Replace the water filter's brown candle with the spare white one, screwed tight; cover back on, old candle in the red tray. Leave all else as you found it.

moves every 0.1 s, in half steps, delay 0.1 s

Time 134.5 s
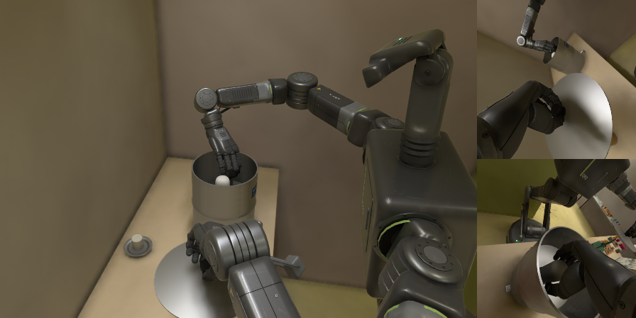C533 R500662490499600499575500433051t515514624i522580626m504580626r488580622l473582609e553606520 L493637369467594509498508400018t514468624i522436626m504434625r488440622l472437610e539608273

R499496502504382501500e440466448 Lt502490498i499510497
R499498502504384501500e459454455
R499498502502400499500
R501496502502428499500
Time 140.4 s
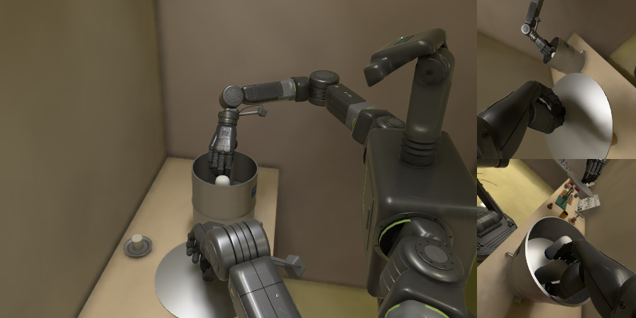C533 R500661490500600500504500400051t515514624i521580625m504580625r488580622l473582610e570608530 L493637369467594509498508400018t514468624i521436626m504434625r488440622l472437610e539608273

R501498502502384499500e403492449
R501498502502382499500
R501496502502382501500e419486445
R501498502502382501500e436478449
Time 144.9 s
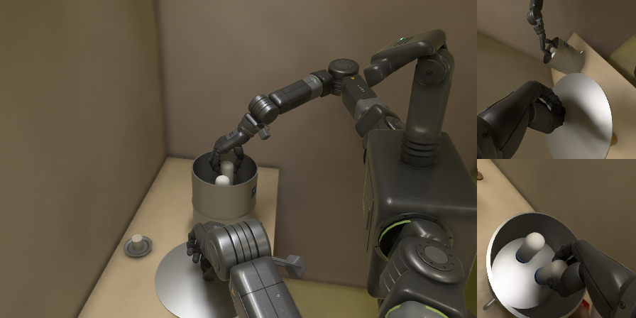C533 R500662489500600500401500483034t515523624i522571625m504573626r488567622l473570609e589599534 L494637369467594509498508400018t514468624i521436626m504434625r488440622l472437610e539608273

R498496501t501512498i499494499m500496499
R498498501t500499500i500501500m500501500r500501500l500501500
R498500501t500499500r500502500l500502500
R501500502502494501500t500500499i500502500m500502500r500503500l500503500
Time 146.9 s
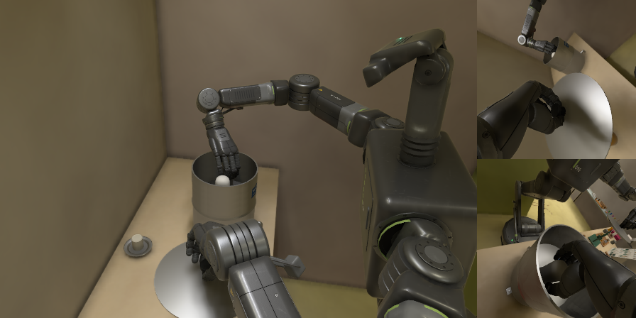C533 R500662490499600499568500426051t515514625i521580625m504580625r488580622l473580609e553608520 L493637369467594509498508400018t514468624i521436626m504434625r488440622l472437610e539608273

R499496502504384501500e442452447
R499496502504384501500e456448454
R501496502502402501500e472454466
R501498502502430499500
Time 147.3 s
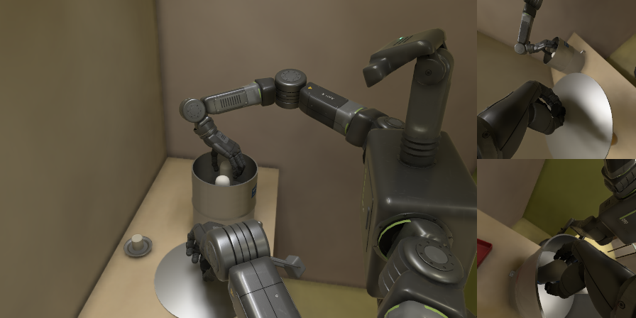C533 R499662490500600500600500498051t515514625i521580625m504580625r488580622l473582609e544599511 L493637369467594509498508400018t515468624i521436626m504434625r488440622l472437610e539608272

R501498504502462499500
R502500501500484500500
R502498501500496500500 Lt501489497m501502499
hold
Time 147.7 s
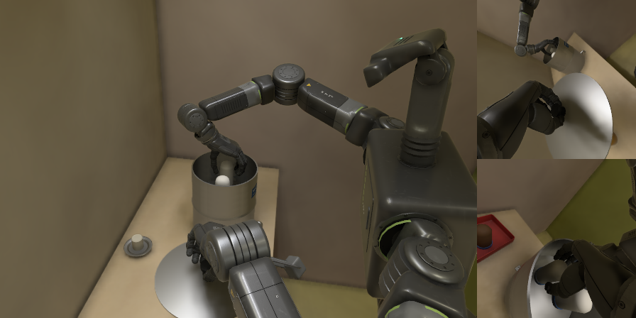C533 R499662490500600500597500523051t515514625i521580625m504580625r488580622l473582609e543598510 L493637369467594509498509400018t515468624i521436626m504434625r488440622l472437610e539607272

hold
R500498500501494502500t500503500i500497500m500496500r500496500l500497500
R500498500500488500500t500505500i500495500m500495500r500495500l500495500
R502498499500488500500i500495500m500495500r500495500l500495500
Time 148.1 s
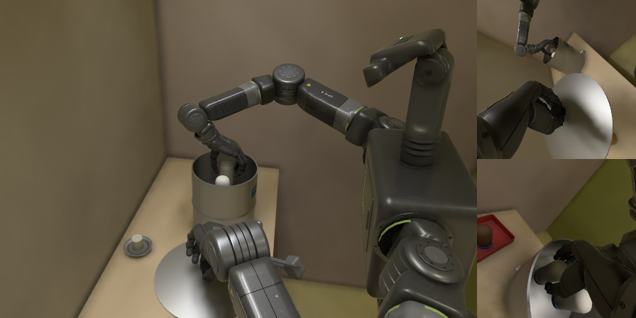C533 R499662490500600500597500525047t515515625i521578625m504577625r488578622l473580609e543597510 L493637369467594509498509400018t514468624i521436625m505434625r488440622l472437610e539607272

R502500501500492500500t500505500i500495500m500495500r500495500l500495500
Rt500505500i500496500m500495500r500495500l500495500
R502498501500504500500t500505500i500501500m500499500r500494500l500495500
R502498501500520500500t500509498i500496499m500497499e500500500
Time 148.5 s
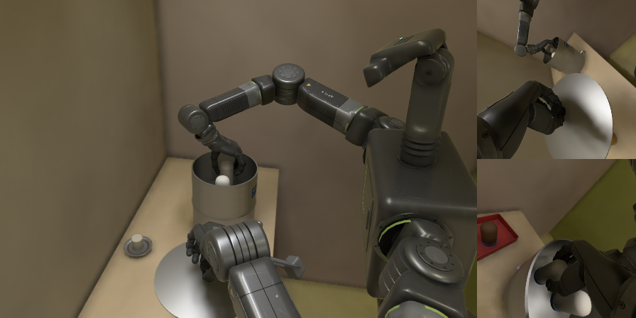C533 R499662490500600500595500530039t515520625i521574625m504573626r488571622l473573609e543597510 L494637369467594509498509400018t514468624i521436625m505434625r488440622l472437610e539607272

R502498501500538500500t502527492i499486497m500492497
R502498501499566502500t505542483i499477494m500487496
R504498501499590502500t505542482m501486495e518510520
R506498500498604501500t504533488i499481495m501488496
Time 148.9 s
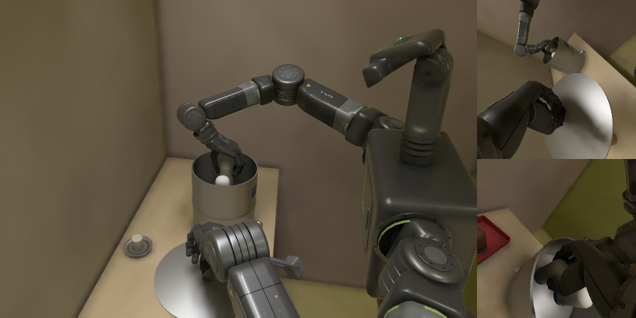C533 R499662490499600500600501497035t515523624i521573625m503573625r488568622l473571609e545599512 L493637369467594509498509400018t514468624i521436625m505434625r488440622l472437610e539607272

R506498498500606500500e539506535
R506498498500606500500t504536485i499479494m500487496
R505498497501606502500t505541482i499477493m500486495e563504549
R505498497499606502500t505543480i499476492m501485495
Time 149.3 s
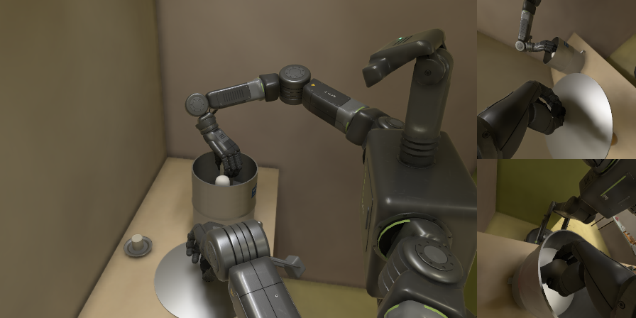C533 R500662490500600501572500430035t516523624i521573625m504573625r488568622l473571609e554600520 L493637369467594509498508400018t514468624i521436625m505434625r488440622l472437610e539608272

R503498497499606502500m501485495e582500550
R503498495499606502500i499476493
R503498495501606502500e590496542
R501498496500606500500t503536486i498479495m500487496
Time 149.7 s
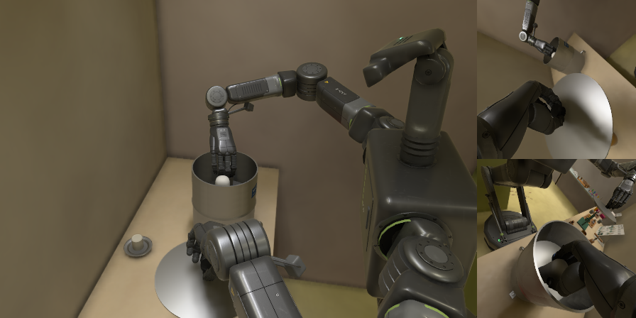C533 R500662490500600501506501400035t516524624i522573625m504573625r488568622l473571609e571600529 L494637369467594509498508400018t514468624i521436625m505434625r488440622l472437610e539608273

R501498496500604500500t503534487i498480495e582488528
R499498496499600502500t504538484i498478494m501486496
R499498496501592502500t504542481i499475492m501485495
R497498497501582502500
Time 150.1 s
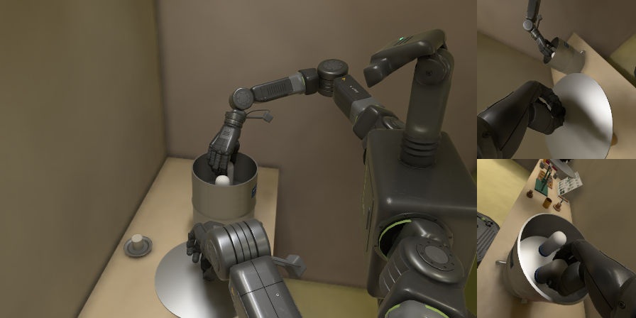C533 R500662490500600500440500420035t516524624i521573625m504573625r488568622l473571609e585599533 L494637369467594509498508400018t514468624i521436625m505434625r488440622l472437610e539608273

R497498497501576502500
R497498497501572502500
R497498497500566500500e507504502
R496498499500556500500e499520504
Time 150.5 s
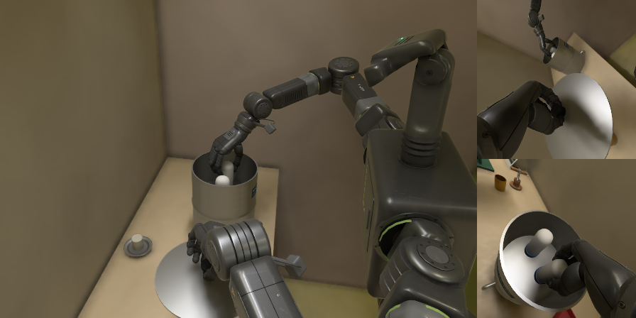C533 R500662489500600500408500461034t514524624i522572625m504574625r488568622l473571609e590598534 L494637369467594509498508400018t514468624i521436625m505434625r488440622l472437610e539608273

R494498502500538500500
R494498502502520501500t510542481i498477493
hold
R495498503502502499500
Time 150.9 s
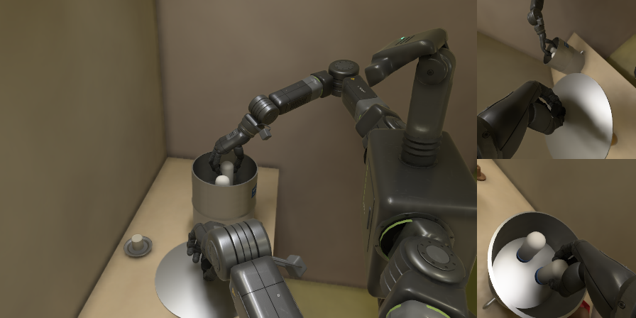C533 R500662489499600500402499482034t510523624i523571625m504574625r488568622l473571609e590600534 L494637369467594509498508400018t514468624i521436625m505434625r488440622l472437610e539607273

Rt512543481
hold
Rt509534488i498483495m500488496
Rt503512498i499494499m500496499
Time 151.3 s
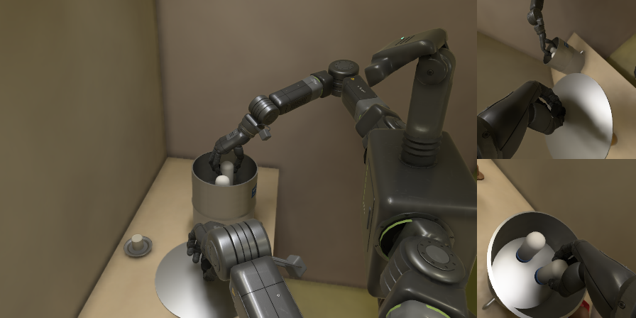C533 R500662489499600500402499482034t511523624i523571625m504574625r488568622l473571609e590600534 L494637369467594509498508400018t514468624i521436625m505434625r488440622l472437610e539607273

R497500503t499500500i500501500m500501500r500501500l500501500
R498500501t500499500m500502500r500502500l500502500
R500502500502500499500t500500499i500502500m500502500r500503500l500503500
R500500500502494499500t500500499i500503500m500503500r500503500l500503500
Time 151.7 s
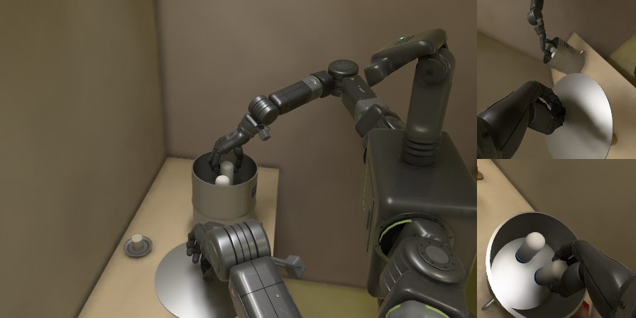C533 R500662489499600500402499482040t510519624i523573625m504575625r488570622l473573609e590600534 L494637369467594509498508400018t514468624i521436625m505434625r488440622l472437610e539607273

R500500500500486500500t501496499i500506500m500505500r500507500l500506500
R500498500500474500500t503491500i499508500m500507500r500509500l500508500
R502498501500462500500t504492500i498505500m500504500
R502498501500448500500t503497501i498501500m501500500
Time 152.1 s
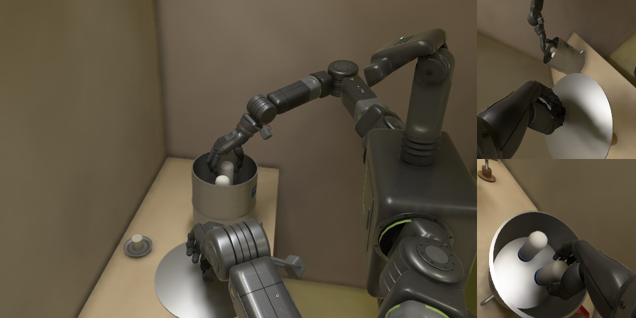C533 R500662489500600500406500466054t513512624i522580625m504582625r488579622l473581609e590600534 L494637369467594509498508400018t514468624i521436625m505434625r488440622l472437610e539607273

R504500501500434500500t502502501m500498500e492522502 Lt502490498e502500499
R502498501502424499500m500498500e479536499
R503500503502412499500
R503498503500404500500
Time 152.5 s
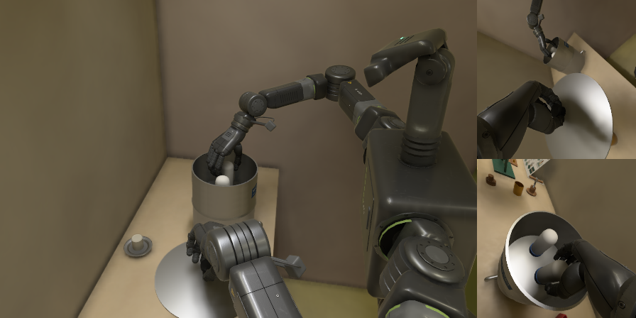C533 R500663489500600501434501425051t515514625i521580625m504580625r488580622l473582609e586606534 L494637369467594509498508400018t514468624i521436625m505434625r488440622l472437610e539607273

R502498501498398501500
R502498501500394500500
R502498501500392500500
R501496502500394500500
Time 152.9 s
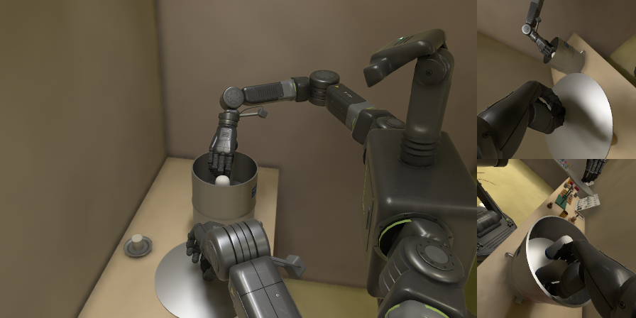C533 R500662490500600500500500400051t515514625i521580625m504580625r488580622l473582609e571608530 L493637369467594509498508400018t514468624i521436625m505434625r488440622l472437610e539607273

R501498502500394500500e411498456
R501498502502400499500e419486454
R501498502502422501500
R501498504502448501500
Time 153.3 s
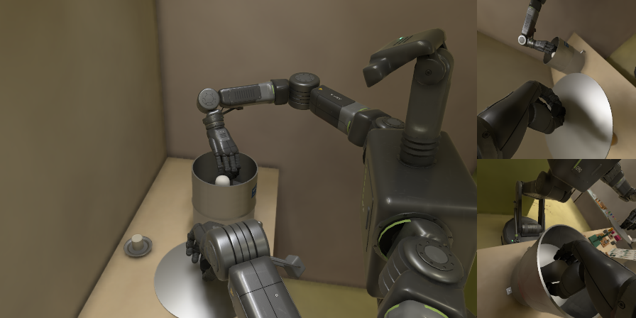C533 R500662490500600499562500422051t515514625i521580625m504580625r488580622l473581609e556607522 L493637369467594509498508400018t514468624i521436625m505434625r488440622l472437610e539608273

R502498501502474499500
R502498501502490499500l499502500
Rl500501500
hold
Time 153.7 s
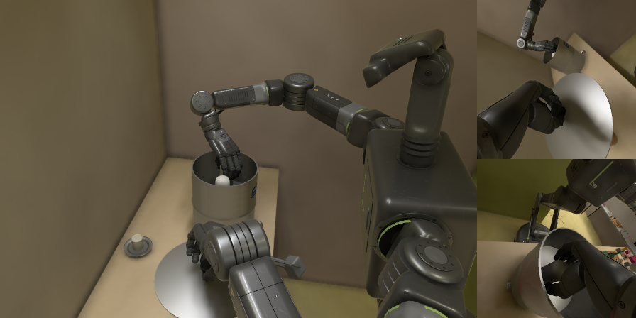C533 R500662490500600500571500430051t515514625i521580625m504580625r488580622l473582609e553607520 L493637369467594509498508400018t514468624i521436625m505434625r488440622l472437610e539608272

Rm500499500r500499500
Rt500505500i500495500m500495500r500495500l500495500
Rm500495500
Rt500505500i500495500m500495500r500495500l500496500
Rt500504500i500496500m500495500r500495500l500495500
Rt500504500i500496500m500495500r500494500
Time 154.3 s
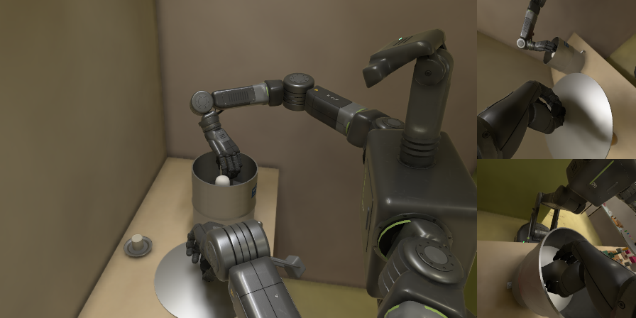C533 R500662490500600500571500430040t515519625i521574625m504574625r488574622l473577609e553607520 L493637369467594509498508400018t514468624i521436625m505434625r488440622l472437610e539608272

Rt500501500i500499501m500500499r500494500l500495500
Rt501518495i500492498m500495498r500497500l500496500
Rt503535488i499483495m500490497
Rt505545480i499476492m501486496
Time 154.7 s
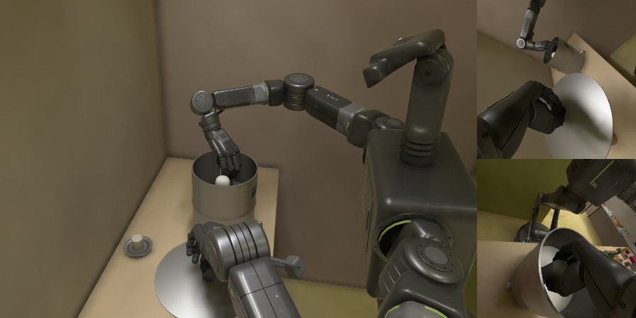C533 R500662490500600500571500430036t515522624i521573625m504573625r488568622l473571609e553607520 L493637369467594509498508400018t514468624i521436625m505434625r488440622l472437610e539608273

Rt504536487i499480495m501488497
R504496499500510500500t503529490i500483496m501489497
R504496499500524500500t503534487i499480494m501488496
R504498499500536500500t504538484i499478493m501486495
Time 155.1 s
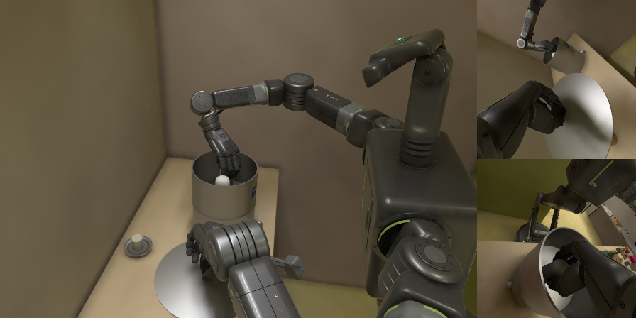C533 R500662491500600500568500427035t514523624i522572625m504574625r488568622l473570609e555607521 L493637369467594509498508400018t514468624i521436625m505434625r488440622l472437610e539608272

R503498497500540500500t507542481i499476492m500485495e528496517
R503496495501532502500m500484495
R501496496t512542481i498477493
hold
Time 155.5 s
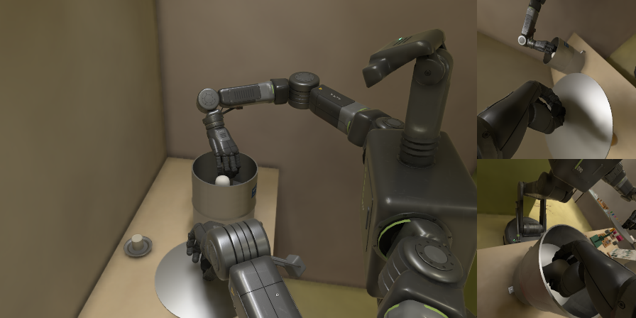C533 R500663491500600501550501413034t509524624i523571625m505574625r488568622l473570609e559607524 L494637369467594509498508400018t514468624i521436625m505434625r488440622l472437610e539608273

R501496496498502501500
Rt514542481
hold
R501496496500504500500
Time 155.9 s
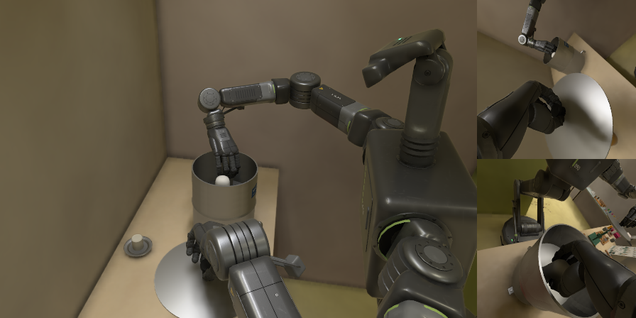C533 R500663491500600500549500413034t511524624i523571625m505574625r488568622l473570609e559607524 L493637369467594509498508400018t514468624i521436625m505434625r488440622l472437610e539608273

R499496496500514500500
R498498494500524500500
R497498495501530502500t514542481
R494496493501530502500
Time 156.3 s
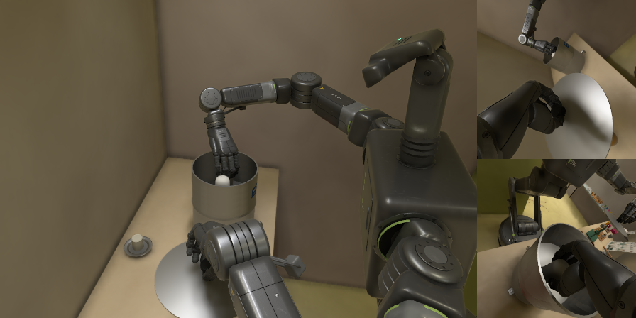C533 R500663491500600500540500409034t512524624i523571625m505574625r488568622l473570609e561607525 L494637369467594509498508400018t514468624i521436625m505434625r488440622l472437610e539608273

R495496495501520502500
R497498495500510500500
hold
hold
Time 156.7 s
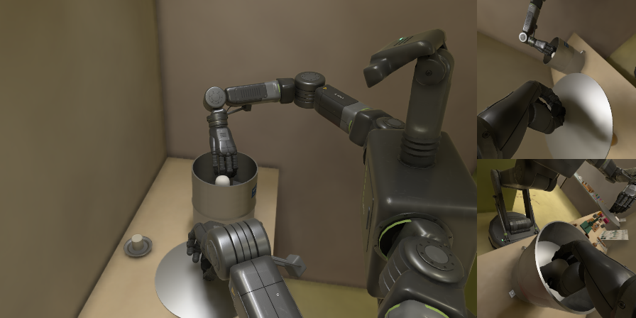C533 R500663490500600500531500405034t514524624i524572625m505574625r488568622l473570609e563607526 L494637369467594509498508400018t514468624i521436625m505434625r488440622l472437610e539608273

R495496495501516502500t513542480i496476492m499484495
R495496495501530502500 Lt503489497m499501500
R493496496499538502500e528494513
R490496494499538502500
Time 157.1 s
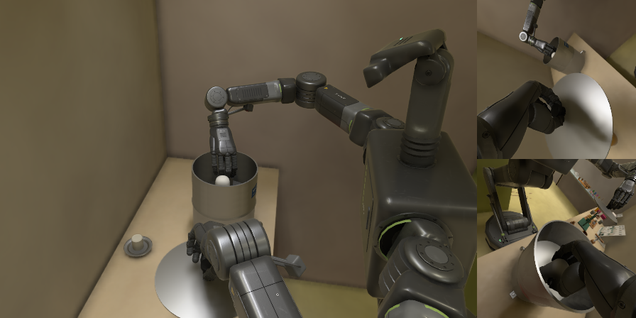C533 R500663490501600501520500402034t513524624i524571625m503574625r488568622l473570609e566607528 L494637369467594509498508400018t515468624i521436625m504434625r488440622l472437610e539608273

R488496495501528502500t515541481
Rt517541481i496475492
R488496495
Rt519542480
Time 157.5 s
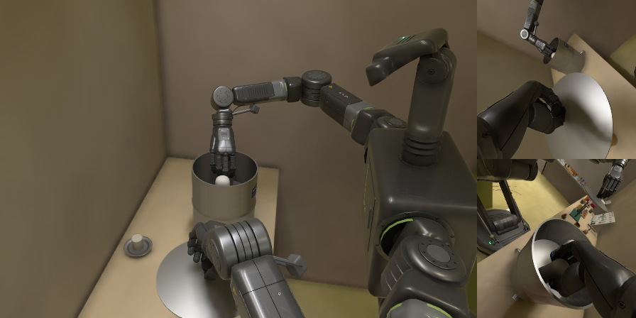C533 R500663490501600500508500400034t511524624i525571625m504574625r488568622l473570609e568607529 L494637369467594509498508400018t515468624i521436626m504434626r488440622l472437610e539607273

hold
R488496495499512504500 Lt501490497m500502499
R488496495499524504500
R489496497501534502500i495474491
